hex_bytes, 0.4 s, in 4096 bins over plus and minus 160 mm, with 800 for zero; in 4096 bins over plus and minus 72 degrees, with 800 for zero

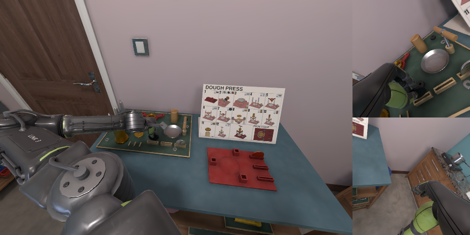R 498 323 -61, 0 100 0, 77 0 63, 96, tips 15 -12 123, 21 106 124, 4 106 125, -13 107 122, -28 104 102. L -120 493 488, 1 99 11, -12 11 -99, 0, tips 15 -40 124, 23 -53 125, 4 -53 125, -9 -40 60, -21 -40 54. Base. Head 51 38. Camera 575, 0 62 79, 100 0 0

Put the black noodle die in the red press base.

7FE800801800800800000800800800800800800800800800800800800800800800C1B87C66D800800800FFF8008008007F580C8038008008008018027EE7FD7F57F2800800800800800
